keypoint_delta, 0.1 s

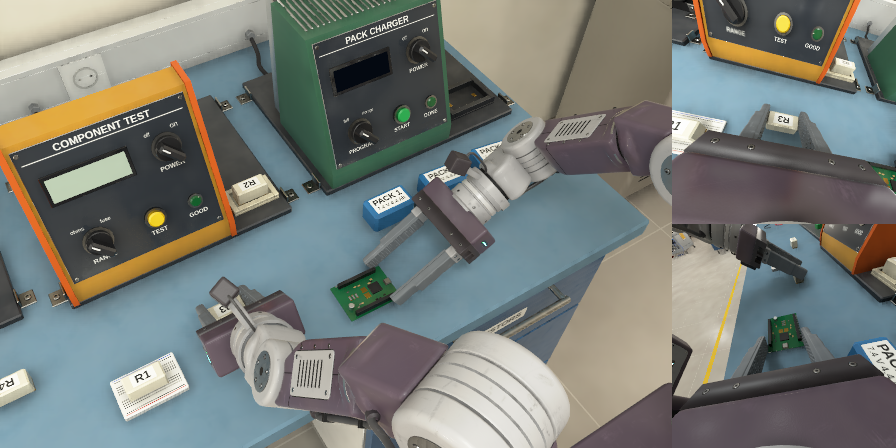R 72 775 521, -74 51 -44, -51 0 86, 59. L -145 766 469, -40 61 68, 86 0 51, 49. Camera 793, 0 78 62, 100 0 0

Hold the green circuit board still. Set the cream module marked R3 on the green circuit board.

R500500500496500508506500491 L500500500492500494509500504
